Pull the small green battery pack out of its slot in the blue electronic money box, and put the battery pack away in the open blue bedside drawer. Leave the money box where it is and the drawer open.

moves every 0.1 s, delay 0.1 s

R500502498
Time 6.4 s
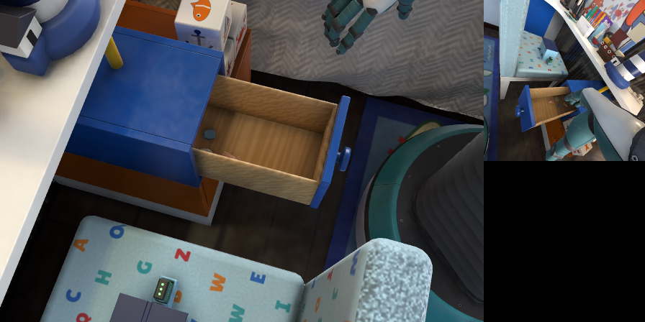C569 R552653361500600500413500451096t515488623i521606624m504606625r487607622l472604602e624574425

hold
Ri501500500r500489501l500498501
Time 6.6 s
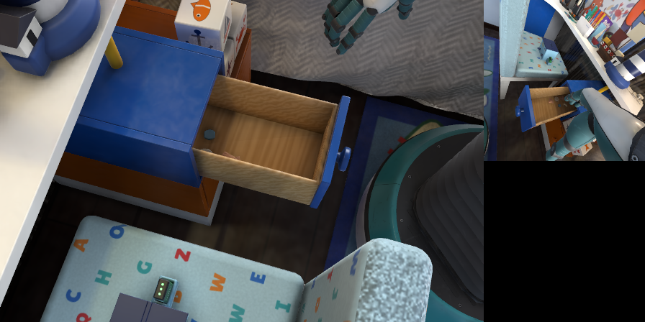C569 R552653361500600500413500451096t515488623i521606624m504606625r487607622l472604602e624574425

Ri502500500m501500500r500458494l502476507
Rm502500500r502437467l506446496
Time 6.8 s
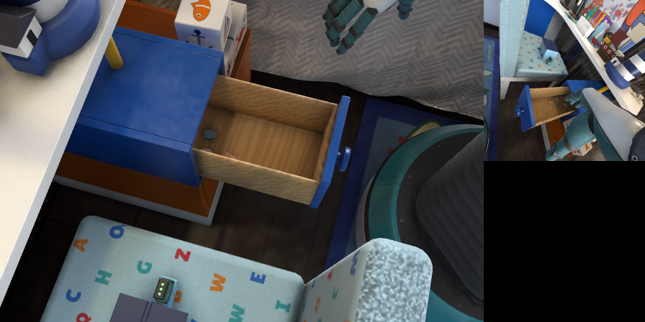C569 R552653361500600500413500451096t515488623i522605624m504606625r487600622l472602603e624574425

Rm502500500r503449447l507439468
Ri501500500r502476456l505461455
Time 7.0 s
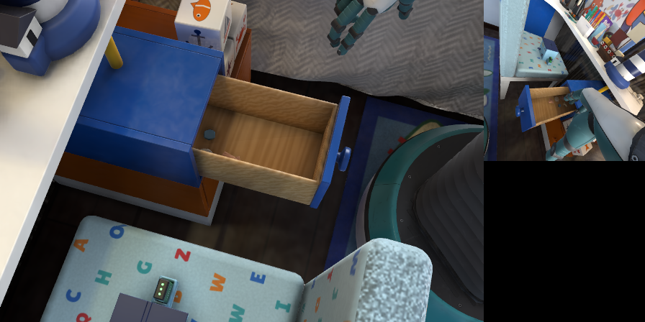C569 R552653361500600500413500451096t515488623i523605624m505606625r488551603l476563606e624574425

Rr501496479l501489465
Rl500501483
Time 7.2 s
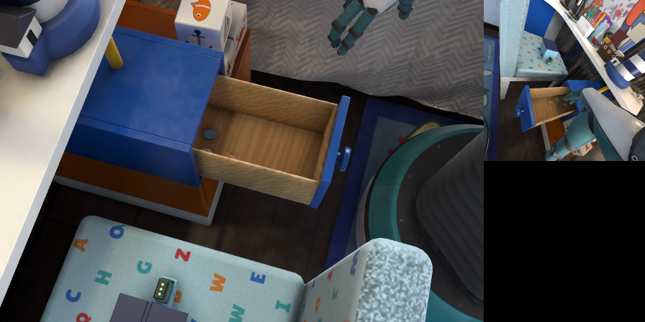C569 R552653361500600500413500451096t515488623i523605624m506606625r490540572l479538570e624574425

R499502497t500501500i500499500m500499500r500501495
R495502493t500512501i500485501m500488500r500501496l501500497
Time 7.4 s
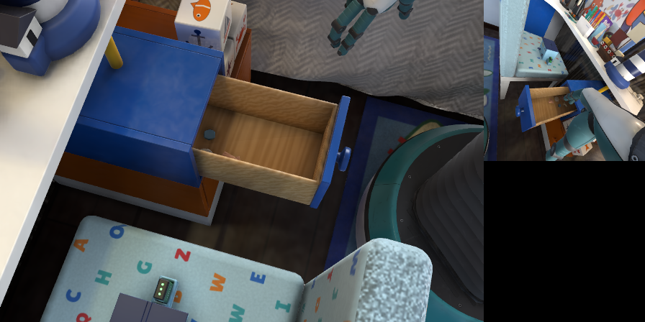C569 R552653361500600500413500451096t515488623i524605624m506606625r490539570l478539562e624574425

R489501487500501500500i500485501
R479500478500502500500t500514501i500487500m500488500
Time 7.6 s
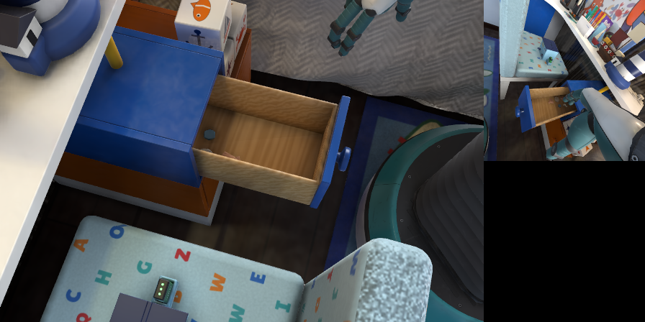C569 R551654360500600500413500451088t515494624i524596626m506600625r490540567l479539560e625575424

R471499469499502499500t500512500i500489500m500488500
R464498461499503499500t500513500i500488500m500488500
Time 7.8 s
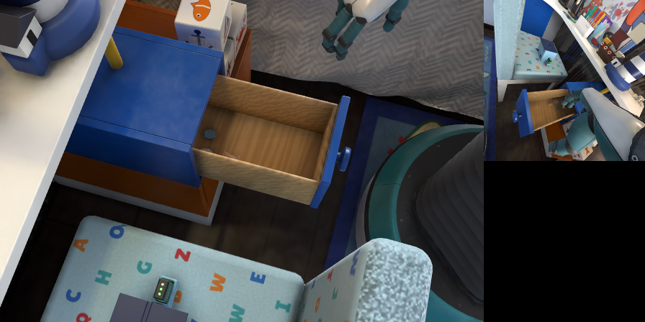C569 R546653355500600499412500452074t515502624i524589625m506593625r490540566l479539560e627583419

R461497458499503498500t500513500i500488500m500488500
R460497457498504498500t500512500i500494500m500488500
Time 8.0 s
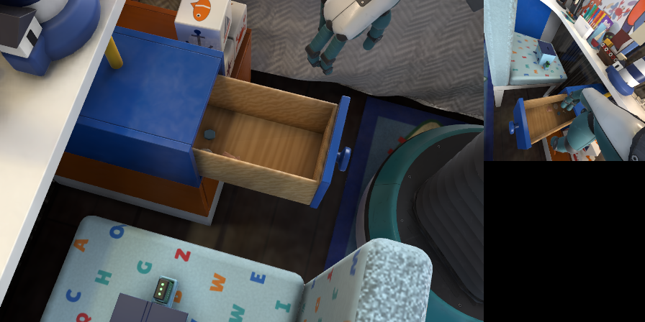C569 R539653347501600498411500454057t515510624i524581625m506584625r490540566l479539560e626596408

R460497457498505498500i500495500m500495500
R460497457498506498500t500502500i500496500m500495500
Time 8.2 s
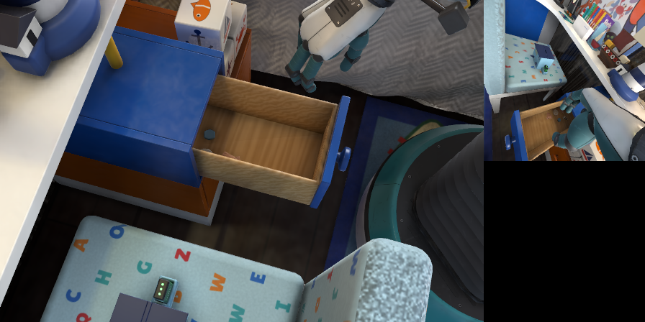C569 R531652339503600497410501457044t515517624i524577625m506577625r490540566l479539560e622607394

R460496458497506498500t500498500i500499500m500499500
R460496458497507498500t501509498i500495499m500493498r500500498l500500499
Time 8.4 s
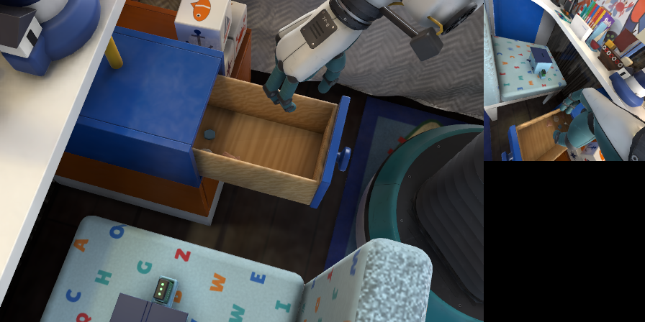C569 R523651330504600495408502461041t515519624i524574625m506576625r490540566l479539560e617613379

R460496459497508498500t500501500i500499500m500499500r500500499
R461496458496509498500t501511498i500494499m500495499r500500498l500500499
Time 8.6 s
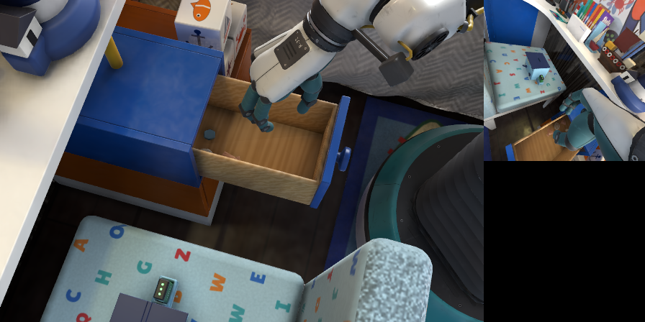C569 R515650322506600493406503465035t516522624i524572625m506573624r490540566l479539559e609616367

R460496458496510498500t499497501i500502501m500501501r500500501l500500501
R461497459496511497500i500502500l500500501
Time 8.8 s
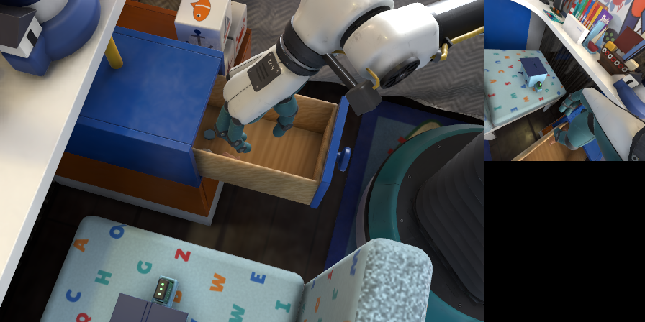C569 R507649313507599489404504471031t516525623i524570625m506571625r490540565l479539559e602616355

R461497459495511497500
R461497459494513496500t500498500i500501500
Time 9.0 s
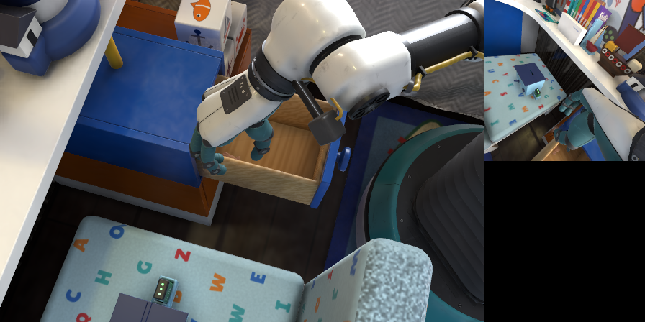C569 R499649305509599486403506478036t515521624i524573625m506573625r490540566l479539560e595614346

R461496460494514496500
R461496461494516496500
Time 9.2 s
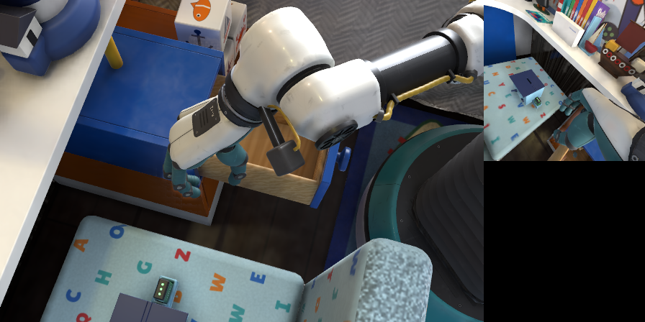C569 R491648296511598481401508487037t515520624i524573625m506573625r490540566l479539560e587610337

R463497462493516496500
R466497465493517495500
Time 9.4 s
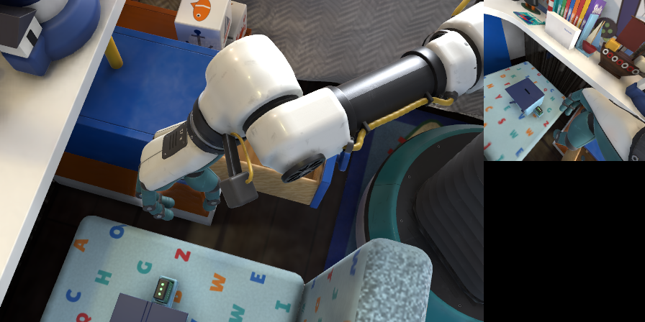C569 R483647288512596476401511497037t515520624i524573625m506573625r490540566l479539560e580604330

R470497469493516495500
R477498476494514497500
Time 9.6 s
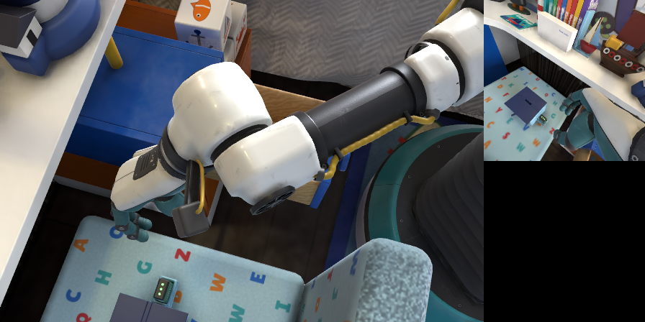C569 R476647281513594469402516507037t515520624i524573625m506573625r490540566l479539560e572596323

R484499483495511498500
R491500491497507499500
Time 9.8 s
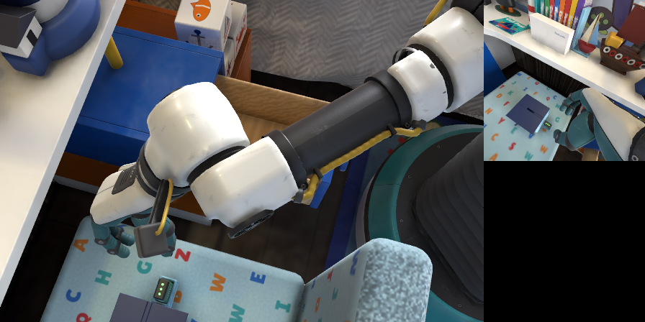C569 R472646276512593464403518515037t515520624i524573625m506573625r490540566l479539560e566588318

R496499496
hold
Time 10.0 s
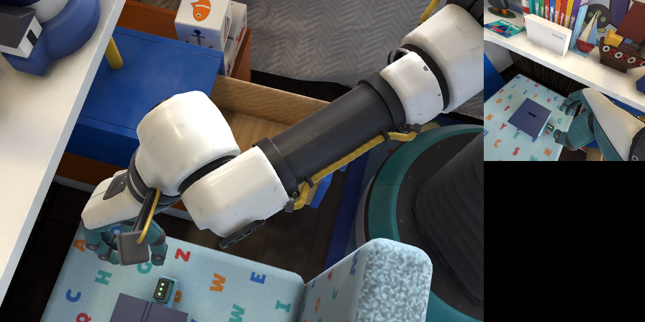C569 R470646275512592462404520519037t515520624i524573625m506573625r490540566l479539560e563583316

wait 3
R502501500
R503501500
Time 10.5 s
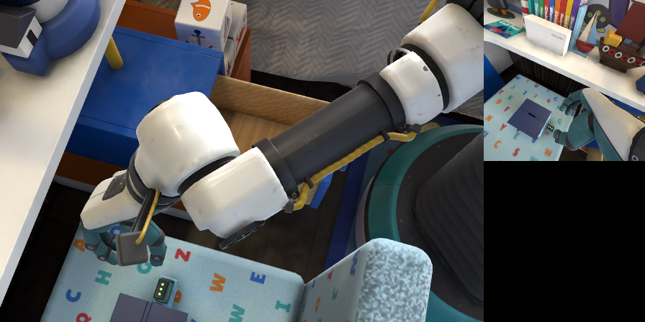C569 R470646275511592462404520519037t515520624i524573625m506573625r490540566l479539560e563583316

hold
hold
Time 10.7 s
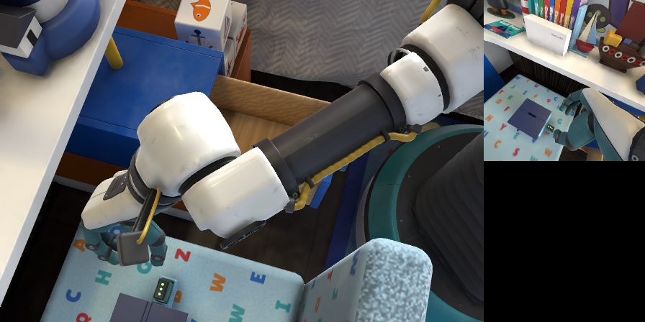C569 R470646275511592462404520519037t515520624i524573625m506573625r490540566l479539560e563583316

R501500499
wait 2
R501505500e498502500
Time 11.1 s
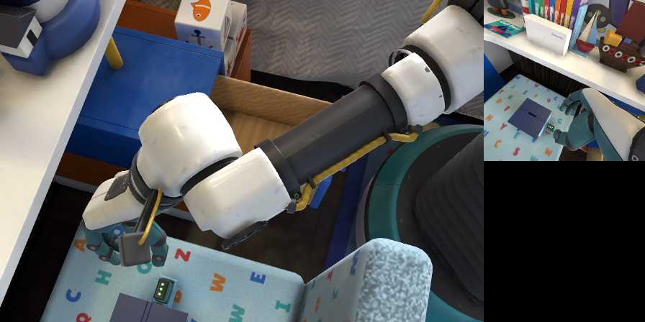C569 R470646274511592462404520519037t515520624i524573625m506573625r490540566l479539560e563583316

R501511500e498510500
R501519500e499521500
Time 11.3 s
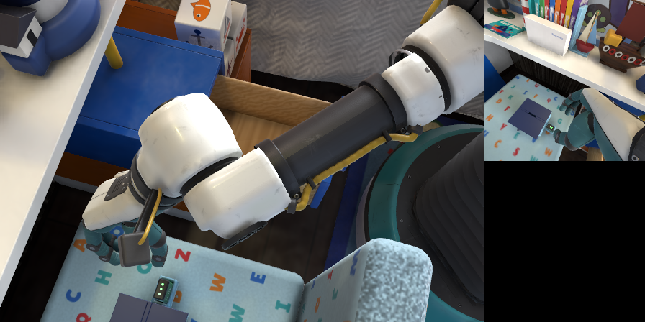C569 R470646274511592462404519519037t515520624i524573625m506573625r490540566l479539560e563584316

R501524500501500499500e499528500
R501529500e499532500
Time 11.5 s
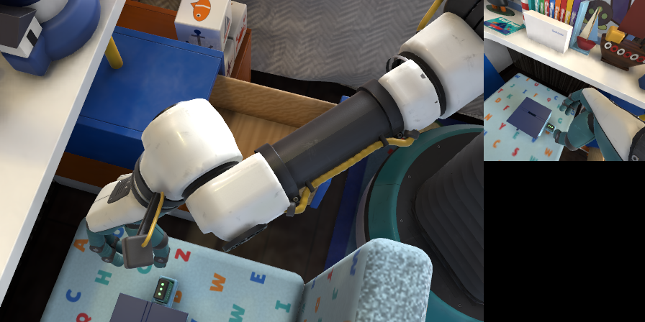C569 R470650275511592462404520519037t515520624i524573625m506573625r490540566l479539560e563587316

R501530499e500533500
R501529500e500533501
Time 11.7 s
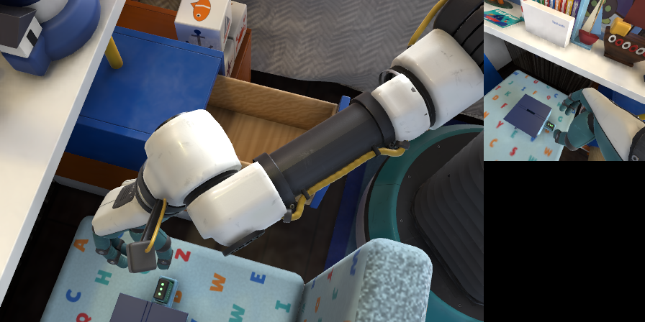C569 R470656275512592463404520519037t515520624i524573625m506573625r490540566l479539560e563594316

R501525500e501533501
R501523500e500533501
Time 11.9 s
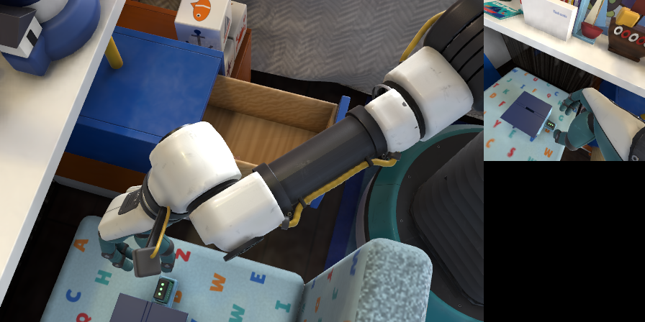C569 R471662275512592463404520519037t515520624i524573625m506573625r490540566l479539560e563601316

R501522499e500532500
R501523499e500531500
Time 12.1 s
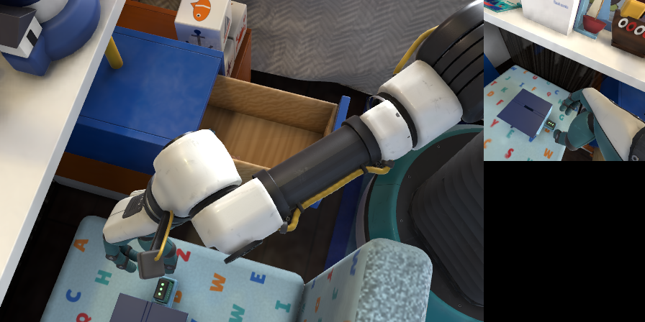C569 R470667275512592463404520519037t515520624i524573625m506573625r490540566l479539560e564608316

R501523500e500531500
R501522500e500531500
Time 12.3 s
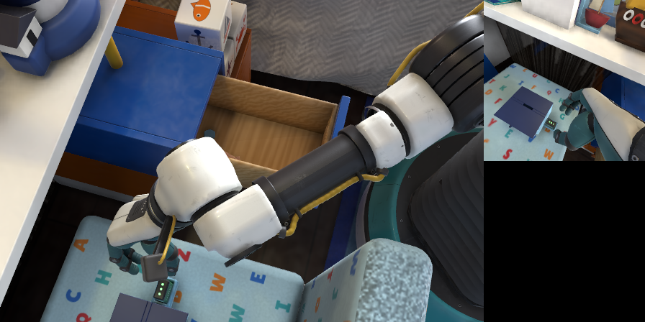C569 R471672275512592463404520519037t515520624i524573625m506573625r490540566l479539560e564614316

R501522500e499531500
R501521499e499531500
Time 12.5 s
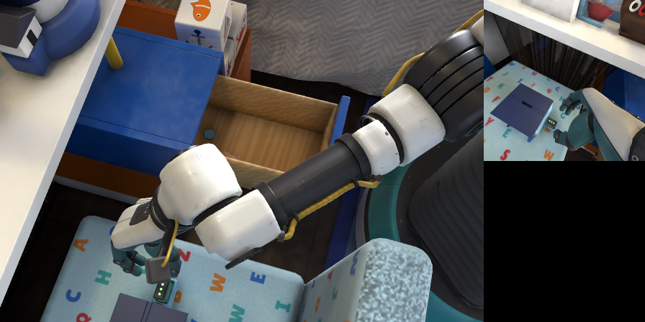C569 R471676275512592463404520519037t515520624i524573625m506573625r490540566l479539560e564621316

R501521499e499531500
R501521499e499531500
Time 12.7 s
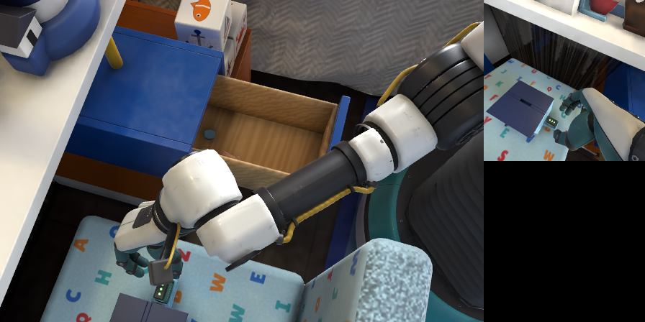C569 R471681275512592463404520519037t515520624i524573625m506573625r490540566l479539560e565627316

R501520500e499531500
R500517500e498531500
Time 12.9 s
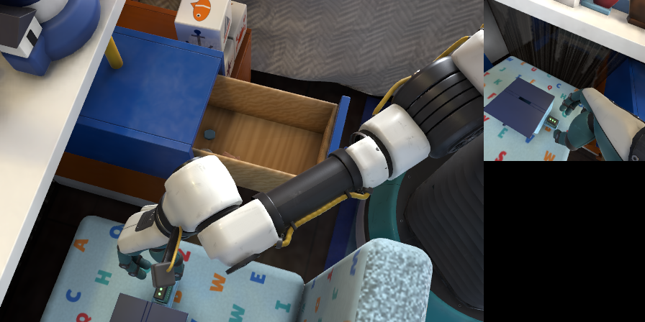C569 R471685275512592463404520519037t515520624i524573625m506573625r490540566l479539560e565634316

R500513500e498532499
R500507499499500501500e498524499
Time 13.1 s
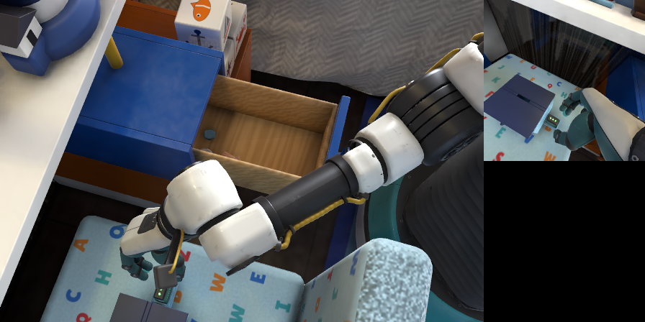C569 R471689275512592463404520519037t515520624i524573625m506573625r490540566l479539560e565640316

R500501499e498511499
R500497499
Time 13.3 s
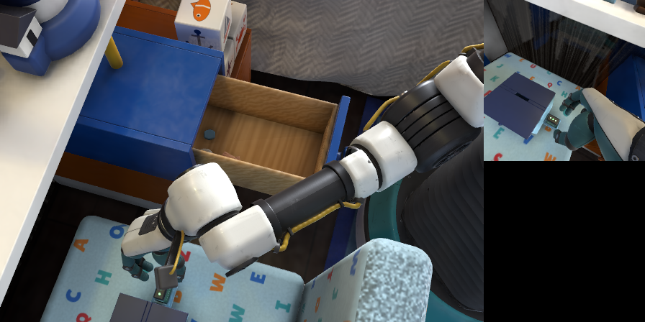C569 R471691275512592463404520519037t515520624i524573625m506573625r490540566l479539560e565646316

hold
hold
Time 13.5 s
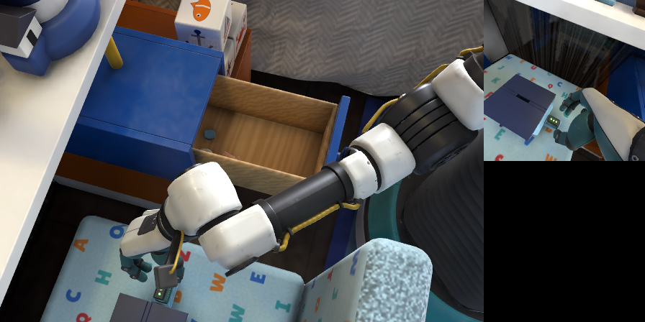C569 R470689274511592462404519519037t515520624i524573625m506573625r490540566l479539560e565647316

hold
R500503500
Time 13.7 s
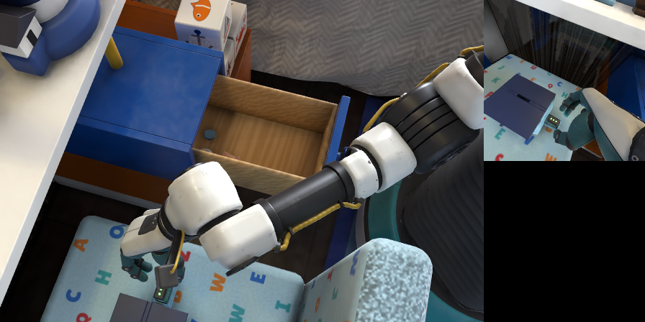C569 R470690274511592462404520519037t515520624i524573625m506573625r490540566l479539560e565647316

R500508499
R500515497
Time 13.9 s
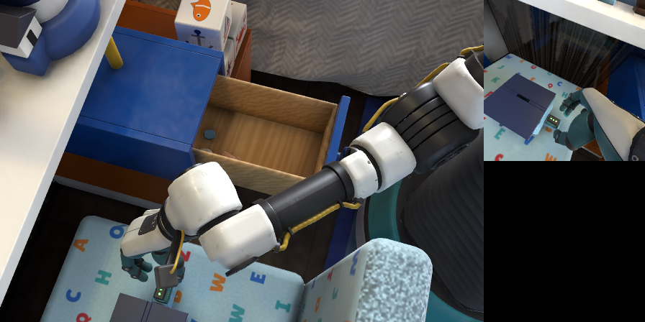C569 R470690274511592462404520519037t515520624i524573625m506573625r490540566l479539560e565647316

R499525495
R498530494500501500500
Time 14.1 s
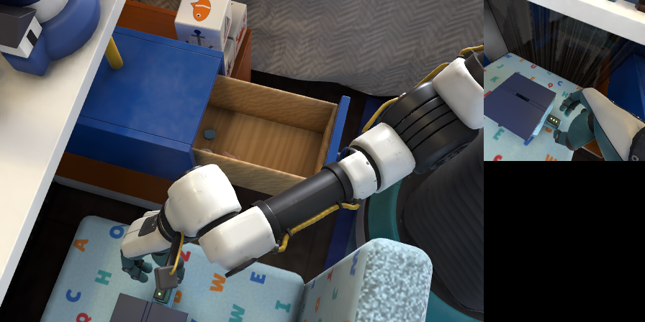C569 R470692274511592462404520519037t515520624i524573625m506573625r490540566l479539560e564646316

R499531495
R500527497
